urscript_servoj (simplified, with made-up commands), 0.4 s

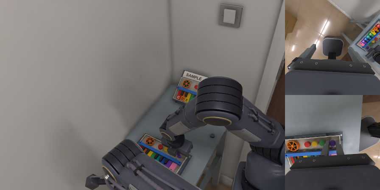R joints -43 51 -64 123 26 31 86, 352 -280 37, -9 -19 -98, -89 45 0, 20. L joints -30 29 3 86 -19 77 38, 444 39 264, 0 0 -100, 0 -100 0, 110. Torso joints 502. Base. Camera 324 285 901, 18 -71 -68, -98 -13 -12
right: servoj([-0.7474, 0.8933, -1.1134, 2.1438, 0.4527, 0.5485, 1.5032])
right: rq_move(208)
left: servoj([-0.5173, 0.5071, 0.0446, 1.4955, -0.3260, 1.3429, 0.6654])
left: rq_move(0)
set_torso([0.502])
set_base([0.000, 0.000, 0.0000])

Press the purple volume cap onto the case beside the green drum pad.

right: servoj([-0.7097, 0.9136, -1.0718, 2.1439, 0.4741, 0.5105, 1.4938])
right: rq_move(233)
left: servoj([-0.5173, 0.5084, 0.0445, 1.4939, -0.3259, 1.3436, 0.6652])
set_base([0.000, 0.000, 0.0003])
